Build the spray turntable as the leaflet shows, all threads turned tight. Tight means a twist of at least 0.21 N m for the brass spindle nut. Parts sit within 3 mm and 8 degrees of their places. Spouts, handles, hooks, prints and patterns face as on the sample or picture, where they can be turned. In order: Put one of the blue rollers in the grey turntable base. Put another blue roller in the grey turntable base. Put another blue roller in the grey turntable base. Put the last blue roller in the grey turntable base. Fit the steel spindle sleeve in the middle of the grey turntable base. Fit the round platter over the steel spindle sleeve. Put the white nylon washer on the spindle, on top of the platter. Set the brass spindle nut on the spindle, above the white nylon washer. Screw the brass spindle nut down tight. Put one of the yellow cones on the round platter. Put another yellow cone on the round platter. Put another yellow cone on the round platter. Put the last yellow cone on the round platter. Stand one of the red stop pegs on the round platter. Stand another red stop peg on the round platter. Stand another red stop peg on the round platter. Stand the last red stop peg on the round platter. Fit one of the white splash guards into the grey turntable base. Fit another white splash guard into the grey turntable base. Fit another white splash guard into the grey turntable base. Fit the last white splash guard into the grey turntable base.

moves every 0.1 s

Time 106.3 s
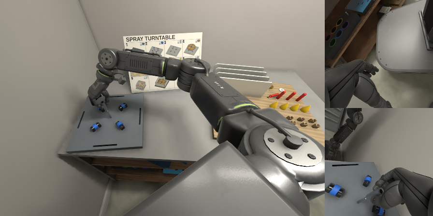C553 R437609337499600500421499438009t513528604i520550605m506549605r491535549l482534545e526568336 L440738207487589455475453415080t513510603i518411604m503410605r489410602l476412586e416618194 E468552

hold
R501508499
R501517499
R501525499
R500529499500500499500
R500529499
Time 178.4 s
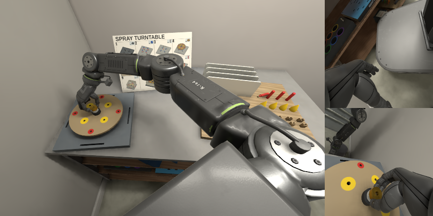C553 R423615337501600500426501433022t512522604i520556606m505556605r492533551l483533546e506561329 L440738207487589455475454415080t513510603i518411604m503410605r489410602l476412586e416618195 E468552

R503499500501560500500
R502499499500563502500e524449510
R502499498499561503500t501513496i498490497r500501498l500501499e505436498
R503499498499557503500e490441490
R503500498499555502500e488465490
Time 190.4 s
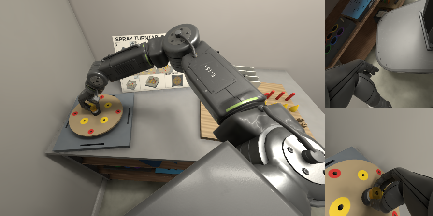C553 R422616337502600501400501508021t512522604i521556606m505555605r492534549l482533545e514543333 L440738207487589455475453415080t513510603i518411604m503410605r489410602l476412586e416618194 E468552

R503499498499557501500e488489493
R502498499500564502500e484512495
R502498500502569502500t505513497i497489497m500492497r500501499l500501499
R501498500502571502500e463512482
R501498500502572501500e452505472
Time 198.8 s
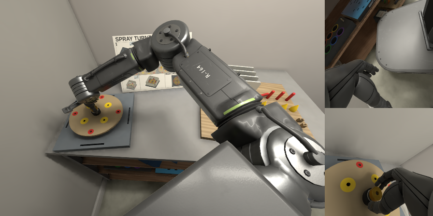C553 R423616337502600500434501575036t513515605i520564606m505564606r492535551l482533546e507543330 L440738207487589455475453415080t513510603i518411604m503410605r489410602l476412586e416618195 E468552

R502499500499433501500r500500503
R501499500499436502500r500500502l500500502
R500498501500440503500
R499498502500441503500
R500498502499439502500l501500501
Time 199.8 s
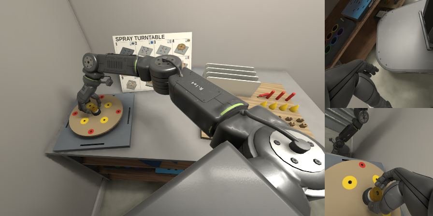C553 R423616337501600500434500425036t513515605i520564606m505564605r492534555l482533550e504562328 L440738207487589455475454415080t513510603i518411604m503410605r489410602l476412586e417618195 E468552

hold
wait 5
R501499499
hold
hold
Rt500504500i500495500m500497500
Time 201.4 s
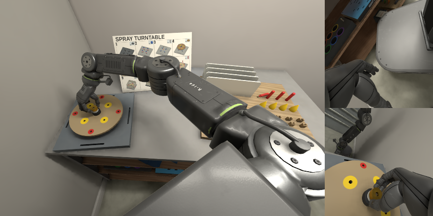C553 R423616337501600500436501423025t513520605i520557606m505557606r492534555l482533550e502562327 L440738207487589455475454415080t513510603i518411604m503410605r489410602l476412586e416618195 E468552

Rt501512497i499493498m500497498r500500498l500500499
Rt501513497i499492498l500500498
R502499499500504501500t501511498m500496499r500500498
R502499499500512500500r500500498l500500498
R502499500500531500500r500500498l501500498
R502499500501549500500r500500498e541481522
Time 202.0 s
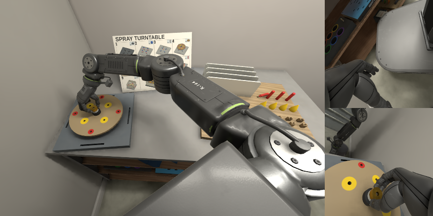C553 R423616337501600501426501432022t511521604i520556606m505557605r492534552l482533547e506562329 L440738207487589455475454415080t513510603i518411604m503410605r489410602l476412586e417618195 E468552

R502499500501560501500r500500498l500500498
R502499499500564502500t503513497i498491498m500496499r500500498e523448510
R502499498499560503500t503514496i498489497m500495498r500500498l500500498
R503499498499556503500r500500498l500501498
R503499498499554502500r500501498e488464490
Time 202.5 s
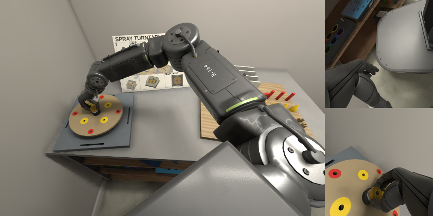C553 R422616337502600502400502502021t512522604i520556606m505556605r492534549l482534544e514543333 L440738207487589455475453415080t513510603i518411604m503410605r489410602l476412586e416618195 E468552

R503499498499558502500t503514496e488493494
R502498499500564502500m500494498l500501499e484512495
R501498500502569502500
R501498500502571501500t505512497i498488497m500493498r499501499e460511480
R501498500502572501500e452507472
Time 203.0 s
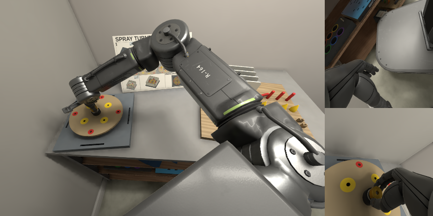C553 R423616337501600499443501582021t512523604i521557606m505557605r492535548l482535543e506543329 L440738207487589455475453415080t513510603i518411604m503410605r489410602l476412586e416619194 E468552

R501498500502572500500e448507465
R502499499501572499500e441498452
R503499498501567499500e440492442
R502497498501548500500t503516496m500497499e455492452
hold
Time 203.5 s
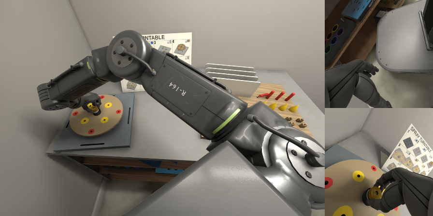C553 R423616337501600500532500595021t513521605i521556606m505555604r491536547l482535542e485541312 L440738207487589455475454415080t513510603i518411604m503410605r489410602l476412586e417619195 E468552

R501497499501511501500
Rt502511498i498492498m500499500
Rt502511497m500499499
hold
R501498499500499500500t501506499i499496499m500499500
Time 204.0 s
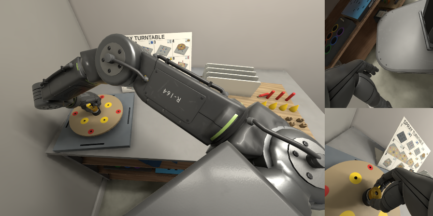C553 R423616337500600500541500591022t512521605i520556606m505556605r491536547l482535542e483541308 L440738207487589455475453415080t513510603i518411604m503410605r489410602l476412586e417618195 E468552

R501498499500497500500t500499500i501500500m500499500
R501498499500489500500i500501500m500501500e507499509
R501499499500478500500t500498500i500501500e515497518
R501500499500464500500t500498500i500502500m500502500e528499531
R501500499499451500500t500496500i500503500m500503500e541504541
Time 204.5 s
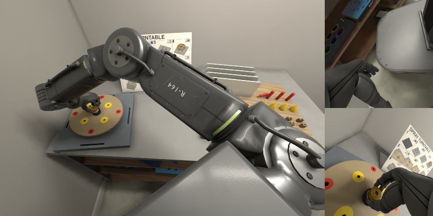C553 R423616337501600500527499596026t512520605i521559606m505557605r491536547l482535542e487540313 L440738207487589455475454415080t513510603i518411604m503410605r489410602l476412586e417618195 E468552

R501499499499441500500t500495500i500507499m500507500r500498502l500499501e548507544
R501499499499436501500i499505499m500507500r500498505l501498505e552510542
R501498499500434501500i499502499m500503500r500499505l500499503e553511537
R502499499500434501500l500500504
R502499499500434501500l500499503
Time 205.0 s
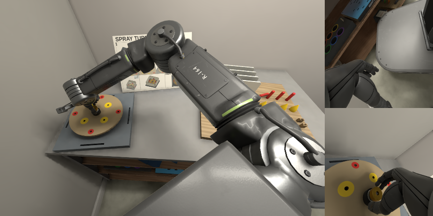C553 R422616337502600500439501579037t512515605i520564605m505564605r491534552l482534546e506543329 L440738207487589455475453415080t513510603i518411604m503410605r489410602l476412586e416618195 E468552

R502499500500434501500r500500502l501499503e533505516
R502499500499436501500t500501500l501499502
R501499501499439502500r500500502
R500498502499441502500r500500502
R500499502499440502500
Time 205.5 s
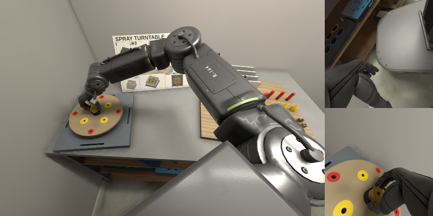C553 R423616337503600501400503503036t512515605i520564605m505564605r491534555l482533550e516549334 L440738207487589455475453415080t513510603i518411604m503410605r489410602l476412586e416618195 E468552

R500499501499437502500
R501500499498434502500e464536482
R501500498498439502500
R501499497498457502500
R501499497499477502500
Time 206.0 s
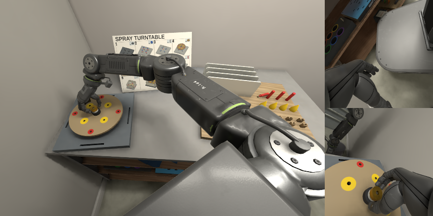C553 R423616337501600501426501433036t512515605i520564605m505564605r491534555l482532550e505562328 L440738207487589455475453415080t513510603i518411604m503410605r489410602l476412586e416618194 E468552

hold
hold
hold
hold
R501499499t500501500
Rt500505500i500496500m500496500
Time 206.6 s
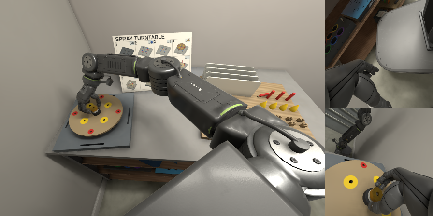C553 R423616337500600500435500424036t512515605i520564605m505564605r491534555l482532550e503563327 L440738207487589455475453415080t513510603i518411604m503410605r489410602l476412586e416618194 E468552

hold
Rt500505500i500496500m500496500
Rt500505500i500496500m501496500
Rt500500499i500496500m501496500
Rt500499499i500496500m500496500
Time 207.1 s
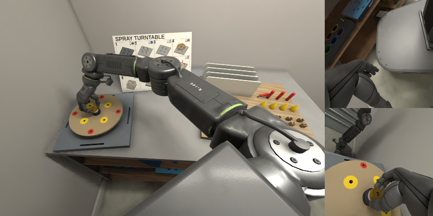C553 R423616337500600500435500424025t512520605i520558605m505558605r491534555l482532550e503563327 L440738207487589455475453415080t513510603i518411604m503410605r489410602l476412586e416618194 E468552

Rt500499500i500496500m500501500
Ri500496500m500501500
Rt500504500i500499500m500498500
Rt501509498i499498499m500495499r500500498l500501499
Rt501507499m500496499l501500498
Ri499497499m500496499r500500497
R501499500500502500500t500507498i500496499m500495498l501500498
R502499500500507500500t500509498i500495499r500500498l500500498e505496505
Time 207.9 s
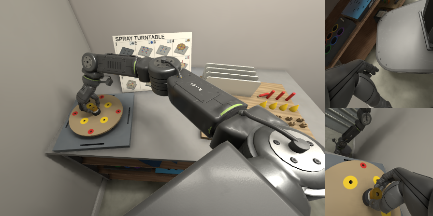C553 R423616337500600500435500424023t513520604i520556605m506556605r491534553l483533548e503563327 L440738207487589455475454415080t513510603i518411604m503410605r489410602l476412586e416618195 E468552

R502500501500523500500r500500498l500500498
R502499501501543500500t500511497i499494498m499493498r500500498l500500498
R502499501501557500500t501512497i499493498m499492498r500500498e542472521
R502499500500563502500t501513497i499492498m499491497r500500498l500501498
R502499499499562503500i498491498r500501498e511440503
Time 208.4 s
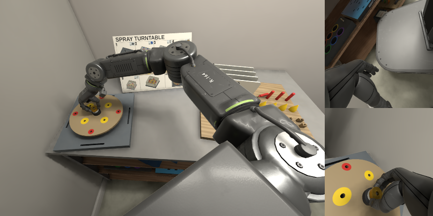C553 R422616337502600502402503479022t514521604i521555605m505556605r492534549l482533544e514556334 L440738207487589455475454415080t513510603i518411604m503410605r489410602l476412586e416619195 E468552

R502499499499558503500t499513497r500501498
R503499499499554502500l500501499e488452489
R503499499500555501500t500514496r500501499e489484493
R503499500500561502500e487509496
R503498501501568502500
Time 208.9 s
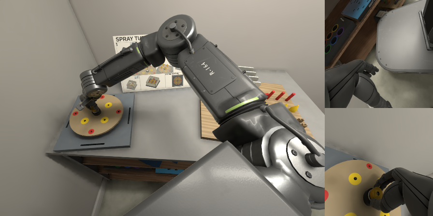C553 R423616337502600499417502556021t512522604i520556605m505557605r492535548l482535543e512540331 L440738207487589455475454415080t513510603i518411604m503410605r489410602l476412586e417618195 E468552

R502498501502571502500
R502498501502572501500e455507475
R502498500502572500500
R503499500502572499500e445501457
R504500499501571499500e439493443
